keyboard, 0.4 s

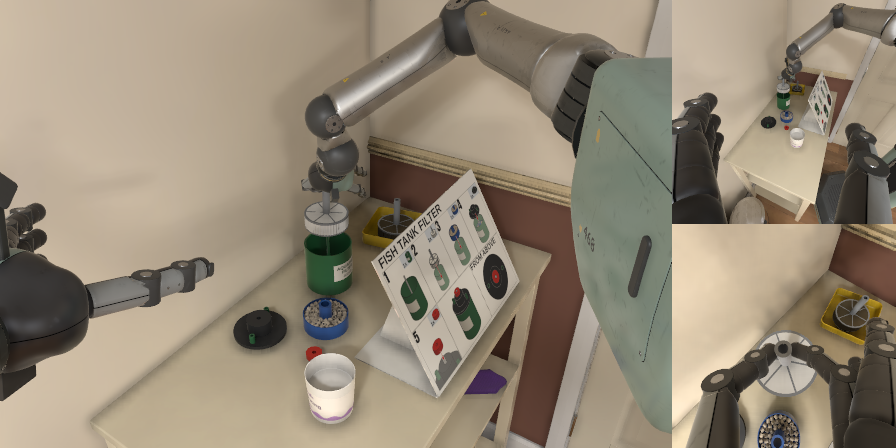R -41 629 1123, -13 68 72, 99 0 17, 9, tips 0 -15 144, 23 86 142, 0 12 146, -23 78 145. L -195 278 392, 20 29 94, 97 7 -23, 126, tips 0 76 145, 23 -74 147, 0 -74 147, -23 -74 147. Base. Camera 1713, -2 54 84, 100 3 0

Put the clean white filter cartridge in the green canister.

R> a1 f38 x9
